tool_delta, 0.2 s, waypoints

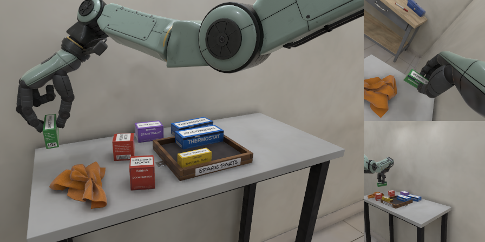R -301 215 566, -3 100 -1, -91 -4 -41, 21, tips 20 35 148, 31 75 150, 9 75 150, -13 49 71. Camera 339, 0 35 94, 100 -1 0

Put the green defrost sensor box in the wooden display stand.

R500501481500500500485t501510497i499495499m499495498r500500498
